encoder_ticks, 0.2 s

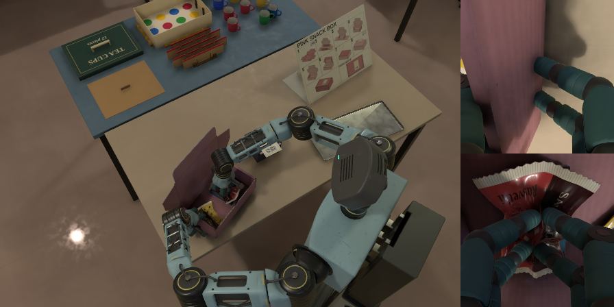R joints 76 10 -100 67 82 -73 -30, 509 -19 804, 0 0 -100, 0 100 0, 0, tips 18 -5 130, 19 11 132, -19 4 130, -19 -13 133. L joints 77 41 -106 80 104 -52 -59, 515 159 787, 1 -36 -93, -1 93 -36, 4, tips 18 4 128, 19 -17 129, -19 -17 129, -19 3 127. Torso joints 696. Base. Camera 43 522 2224, 33 -41 -85, -81 -59 -2
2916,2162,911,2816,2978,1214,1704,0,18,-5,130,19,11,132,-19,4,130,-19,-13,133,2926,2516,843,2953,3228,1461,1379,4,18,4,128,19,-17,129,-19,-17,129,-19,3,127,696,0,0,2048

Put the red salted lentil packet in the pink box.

2916,2161,911,2813,2978,1214,1703,0,19,-12,129,19,11,129,-19,10,129,-19,-11,129,2920,2516,846,2948,3234,1464,1369,0,18,-7,122,19,5,119,-19,5,119,-19,-15,117,696,0,0,2048
